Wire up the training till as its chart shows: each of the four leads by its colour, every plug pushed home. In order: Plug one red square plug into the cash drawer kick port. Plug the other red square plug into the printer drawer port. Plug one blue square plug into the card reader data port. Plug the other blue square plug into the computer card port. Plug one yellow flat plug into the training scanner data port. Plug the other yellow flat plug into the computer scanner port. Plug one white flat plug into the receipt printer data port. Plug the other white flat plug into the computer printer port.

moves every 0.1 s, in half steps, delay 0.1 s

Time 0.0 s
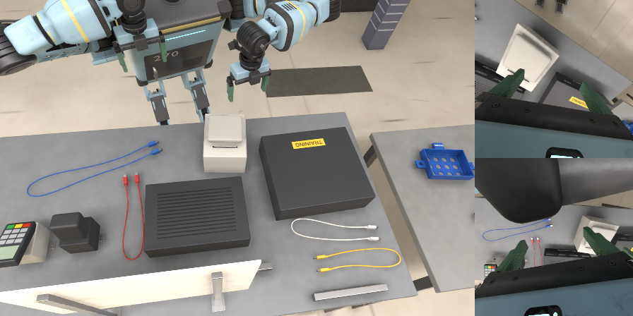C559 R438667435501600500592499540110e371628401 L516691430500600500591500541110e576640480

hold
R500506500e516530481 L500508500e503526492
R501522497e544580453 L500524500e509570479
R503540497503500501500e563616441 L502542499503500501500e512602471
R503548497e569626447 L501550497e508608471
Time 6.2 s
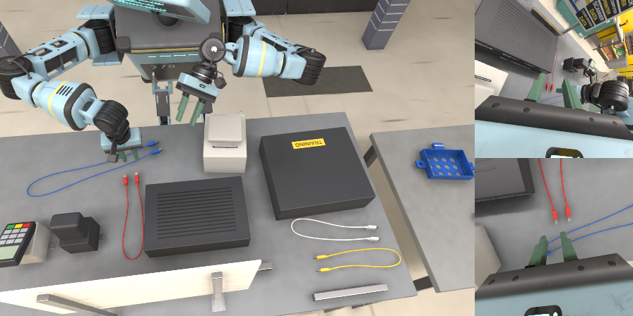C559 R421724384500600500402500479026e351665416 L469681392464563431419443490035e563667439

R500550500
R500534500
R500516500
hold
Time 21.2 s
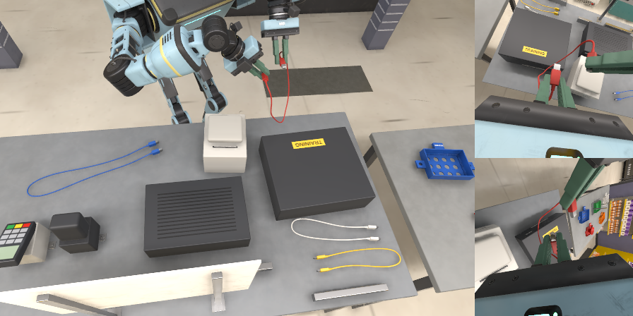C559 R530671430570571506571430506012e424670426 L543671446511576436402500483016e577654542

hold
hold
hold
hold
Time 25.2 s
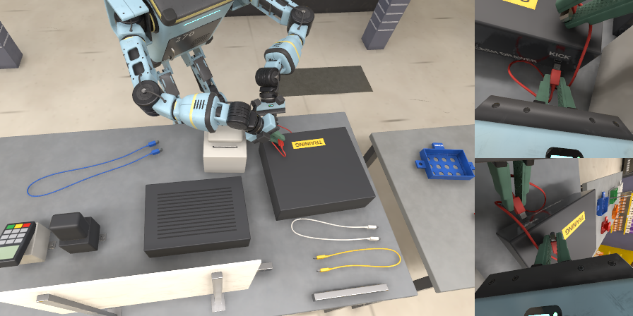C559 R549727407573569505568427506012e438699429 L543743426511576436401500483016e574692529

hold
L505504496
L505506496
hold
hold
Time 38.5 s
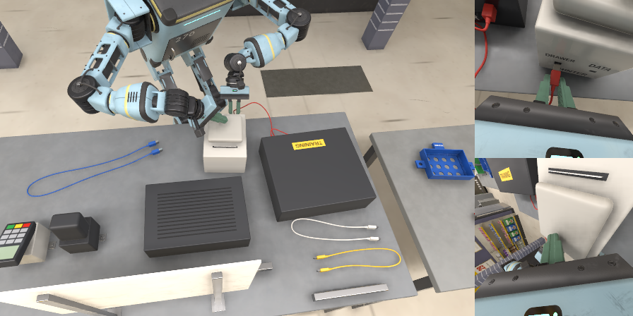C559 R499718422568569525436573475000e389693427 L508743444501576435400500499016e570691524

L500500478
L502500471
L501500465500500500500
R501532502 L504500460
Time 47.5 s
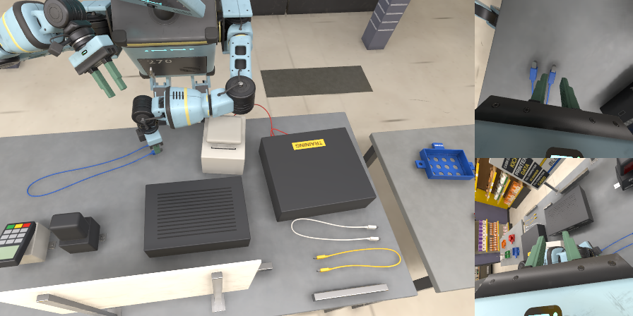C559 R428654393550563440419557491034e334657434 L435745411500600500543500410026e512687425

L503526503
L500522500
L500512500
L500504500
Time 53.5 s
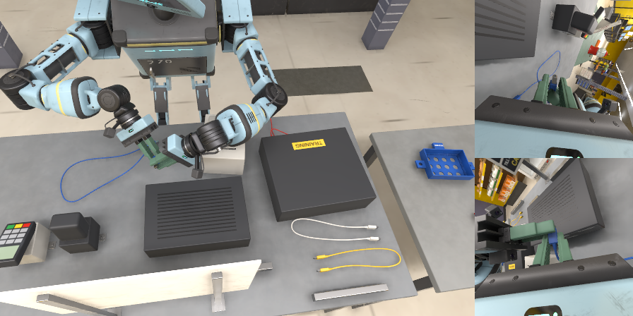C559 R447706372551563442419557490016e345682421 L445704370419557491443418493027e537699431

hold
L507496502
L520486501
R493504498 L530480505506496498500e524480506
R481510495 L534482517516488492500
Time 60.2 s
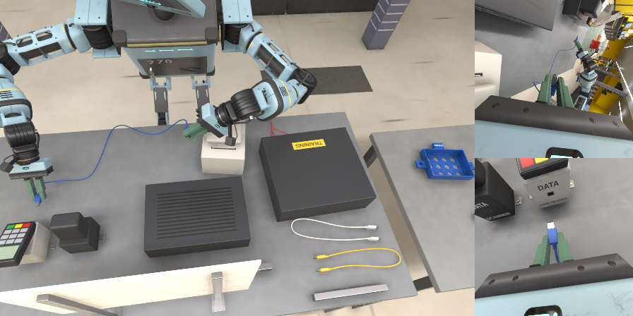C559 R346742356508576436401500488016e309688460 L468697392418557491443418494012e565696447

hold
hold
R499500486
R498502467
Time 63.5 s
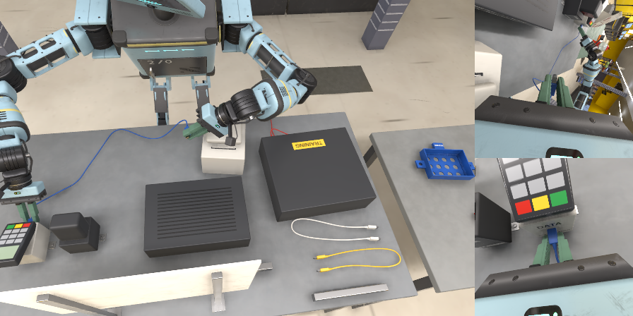C559 R346744336508577436401500488016e319690444 L468697392419557491443418494012e565696447

hold
R500498500 L502502499
R500488506 L513504495
R498472516 L529508491
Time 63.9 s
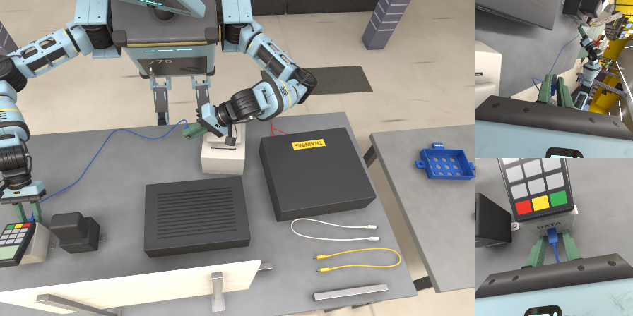C559 R345743336508577436401500488034e319690444 L468697392419557491443418494012e565696447

R499456524 L543520483
R504446533 L548532479
R524444540500500496500 L521530483500498500500
R548448546501500491500 L490522491
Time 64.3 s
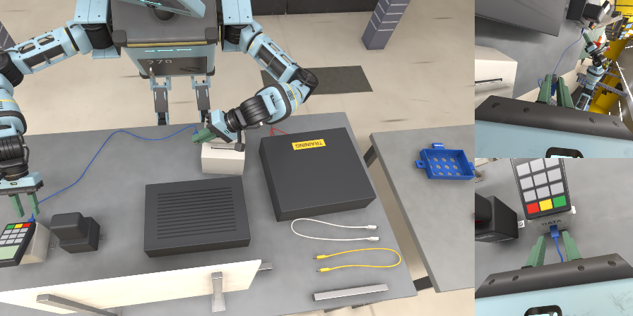C559 R346735341508577436401500488034e315687448 L476701389418557491443418494012e567699450

R574454551500500489500 L481512497
R591460552501500487500e496484506
R605466554503500486500
R611468553502500484500
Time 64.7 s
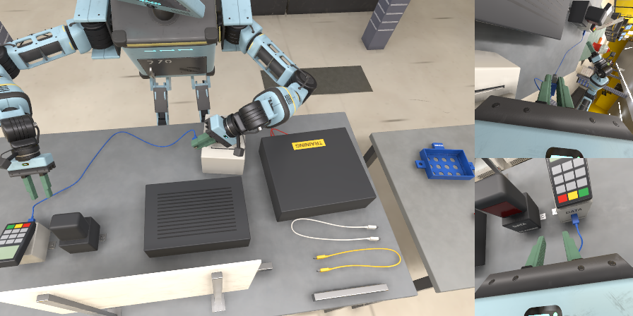C559 R360725352513576436401508488034e313684452 L474704388419557491443418493012e566700449

R614470554502500484500
R611470553502500484500
R612468555502498484500e521486470
R612468555503498481500e526484466
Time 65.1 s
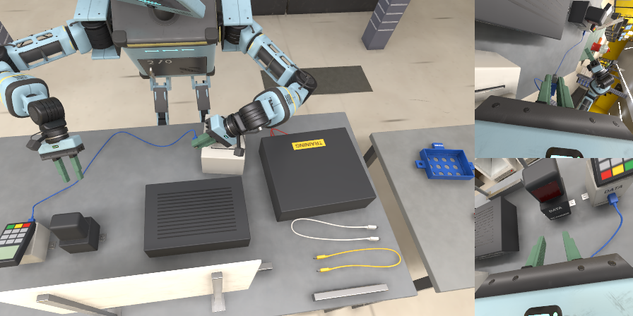C559 R385718363522574437402519489034e315683448 L475704388419557491443418493012e566700449

R611468553503500481500e531488460
R613472552504500483500e542492449
R614470554502500484500e550490446 Le502498499
R612468555502500484500e558486445
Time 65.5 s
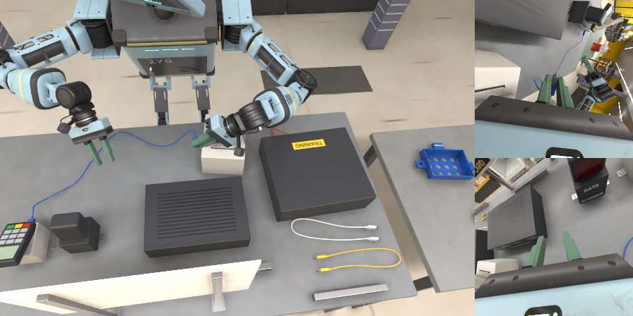C559 R409711374532572438406532489034e322680439 L475704388419557490443418493012e566701449

R611464553502500484500e566482444
R611470553502498484500e571486444
R611468553502498484500e578486446
R611470553504500483500e589486448
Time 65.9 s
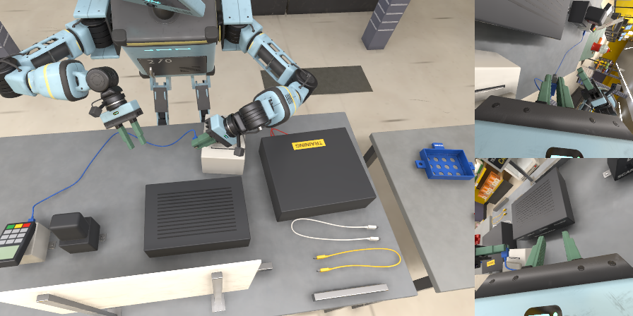C559 R434704385540569439410543489034e336677427 L475704388419557490443418493012e566700449

R610468551504500483500e596482454
R607474544502500484500e596488460
R599490528501500487500e593498468
R587508509503500490500e579508476
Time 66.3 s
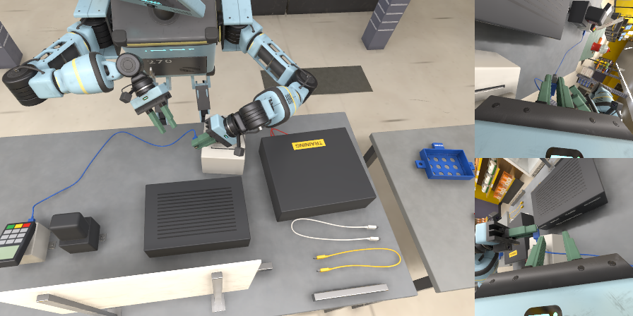C559 R458697396548565440416553490034e356674417 L475704388419557491443418493012e566700449

R559516492e550514485
R530518484e523512493
R510514487499498498500
hold
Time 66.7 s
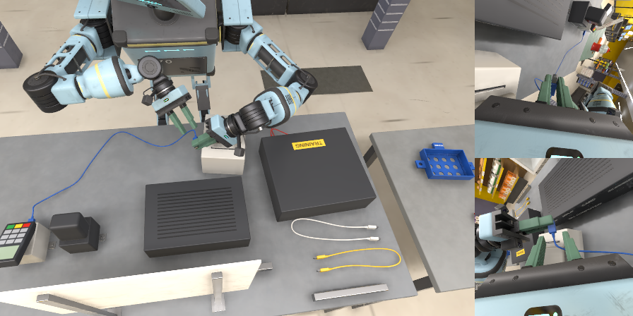C559 R471700395550563441418557491034e369676413 L475704388419557491443418493012e566700449

hold
hold
R507506495
R513512489
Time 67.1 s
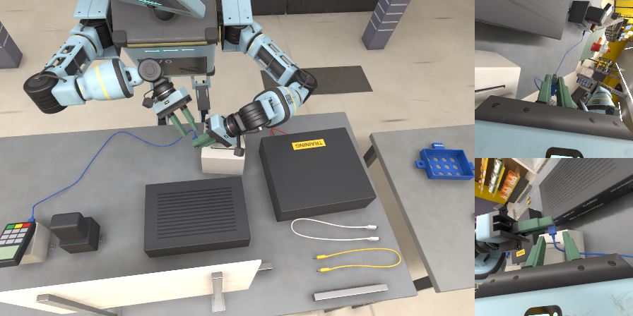C559 R472701395551563441419557490034e369676413 L475704388419557491443418493012e566700449

R519518482
R520518479
R516516481
R512514487
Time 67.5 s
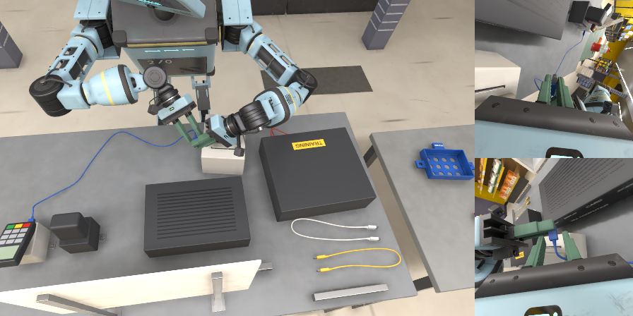C559 R475705391551563441419557490034e372679413 L475704388419557491443418493012e566700449

R506508493
hold
hold
R500500500500500500466
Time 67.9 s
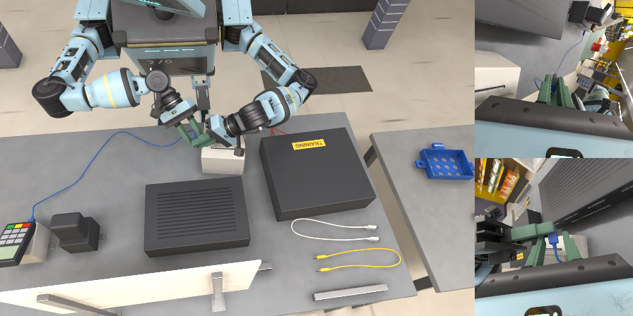C559 R477706390551563441419557490034e373680412 L475704388419557491443418493012e566700449

R500500500
hold
hold
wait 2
L500500500500500500516
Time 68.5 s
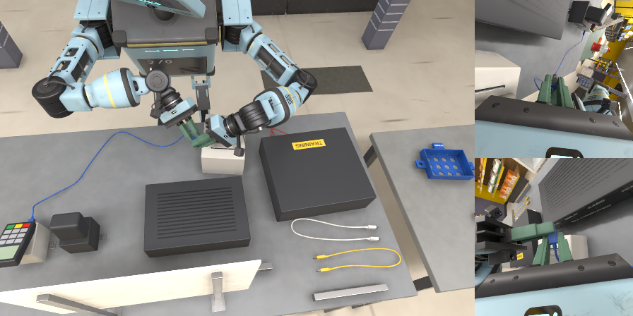C559 R477706390551563441419557490016e373680412 L475704388419557491443418493012e566700449

hold
hold
hold
L506496500
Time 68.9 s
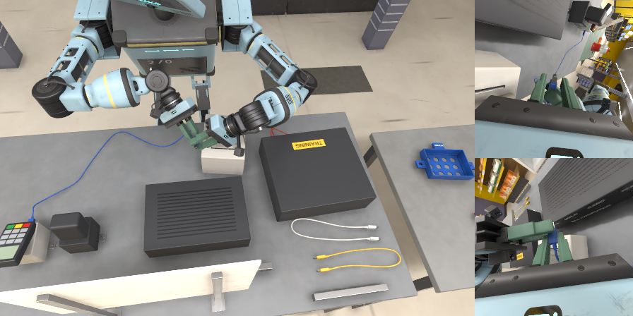C559 R477706390551563441419557490016e373680412 L475704388419557491443418493028e566700449

L517488500
R494506500 L529482493499498498500
R482516498499500503500 L536480477500494496500
R469536503497500514500 L522492453503486492500
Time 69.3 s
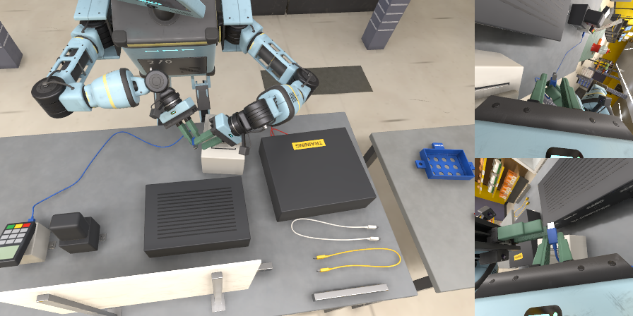C559 R476707389551563441418557490016e372680412 L479701387419558489442419493028e567699450

R459564512496500534500e504488500 L494518423506476489500
R453584518494502550500 L469538405506470487500
R455592522492502557500 L460548398504466488500e440486451
R459594520492500557500 L455552397504464488472e434486453
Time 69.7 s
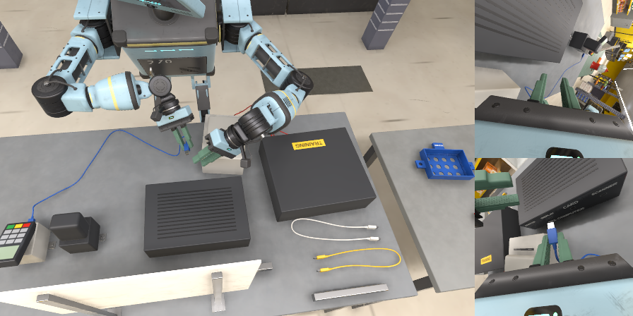C559 R467721392532572438406533489016e372680412 L477706370427565478439424479028e561696443

R465594514494500552500 L455552397502464489500e426490454
R475582503497500537500 L458552403499466492500e426498460
R489558494500500517500 L461550412498470494500
R499532492 L471548436499478496500
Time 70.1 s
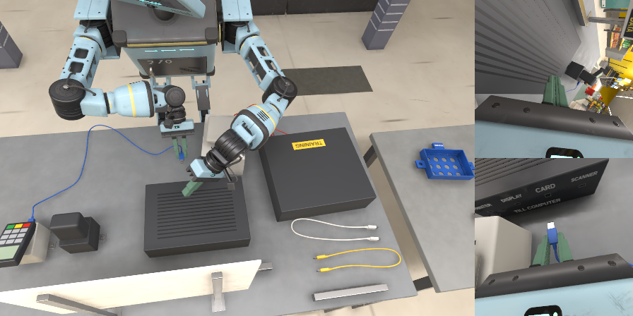C559 R460740394508576436401500488016e383681411 L468717349439570463441429462000e545694433

L485540467499488496500
R502504499500500500500 L496528491499494498500
L500512500
R500500500 L500504500
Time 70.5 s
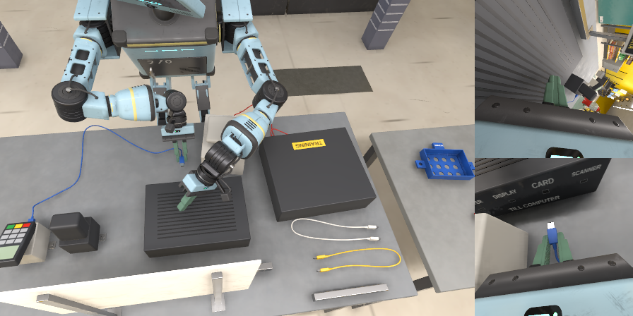C559 R460742393507577436401500488016e383684411 L464724343443571458443430458000e537696430

hold
hold
R501500491 L499514496
R502500478 L498528494
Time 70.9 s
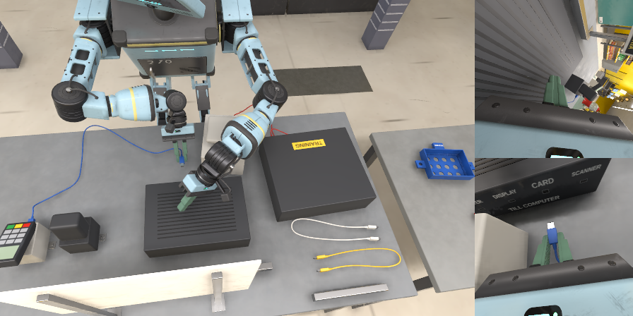C559 R460742393508577436401500488016e383684411 L465724342443571458443429458000e537696430

R504502462 L498534494
R505504453 L499534496
R506504450 L501530497
R506504450e500496500 L501538497
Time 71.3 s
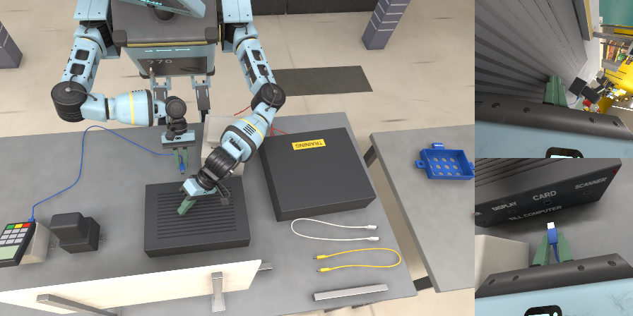C559 R461743385507577436401500488016e383684411 L464729341443570457444428458000e536699430

R505504457 L501540497
R502502467
R501504480
hold
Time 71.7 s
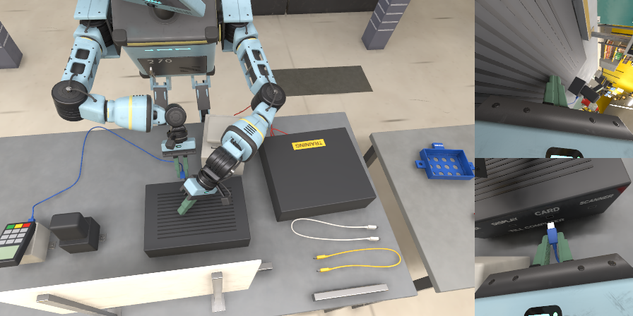C559 R462743377507577436401500488016e383684411 L464729341442569457445427459000e536700431

hold
hold
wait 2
R502502493
R502504493
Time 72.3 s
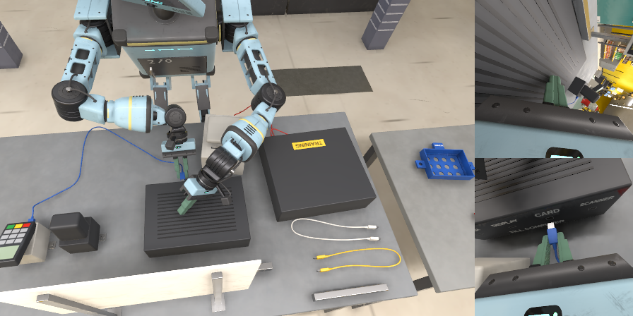C559 R462743377507576436401500488016e383684411 L464729341441569457445427459000e536700431

hold
hold
hold
R500502489
R500504483
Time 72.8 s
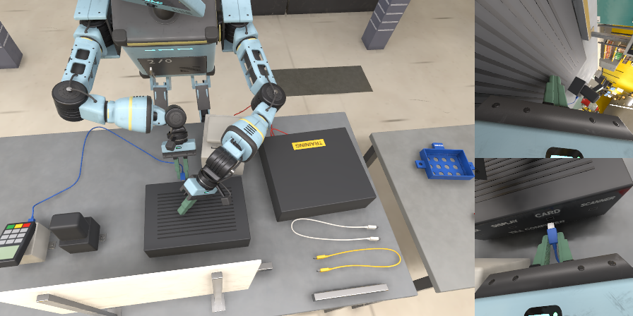C559 R462743377507576436401500488016e383684411 L464729341441569457445427459000e536700431

R501504480
R503504480
R503502475
R504502471
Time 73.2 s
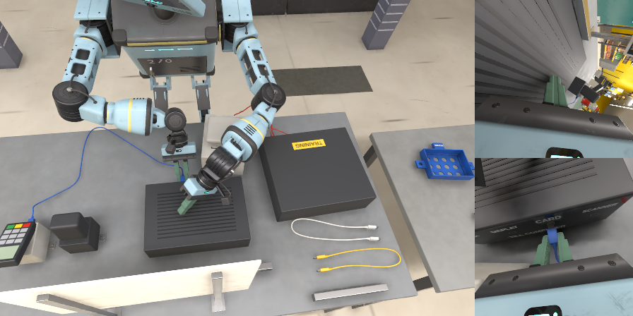C559 R462744374507577436401500488016e383685411 L464729341442569457445427459000e536700431

R505502464
R506502459
R504502466
hold
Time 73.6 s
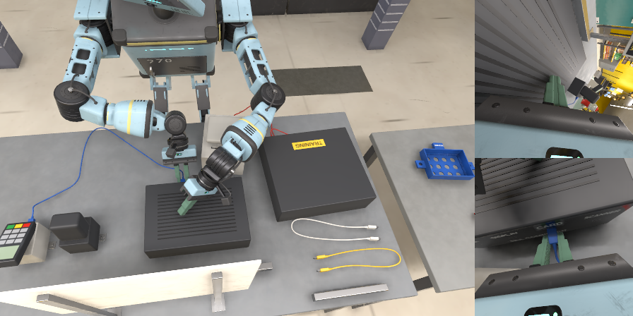C559 R463744371507578437401500488016e384685412 L464729341442568456445427460000e536700431

hold
R501502487
R499502498
R500500500
R500500500
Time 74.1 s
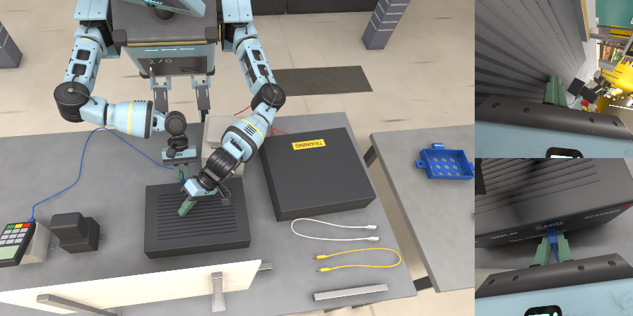C559 R463744370507577436401500488016e384685411 L464729341442568456445427459000e536700431

hold
hold
R500500500500500500518
R501502497
hold
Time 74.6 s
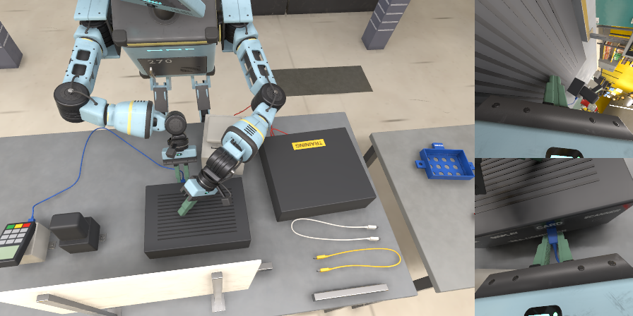C559 R463744371507577436401500489023e384685411 L464729341442568456445427459000e536700431

R499500498 L498538505
R499490503e496486500 L498524505
R497478510e496478500 L500506504
R497462520 L513480506512494493500
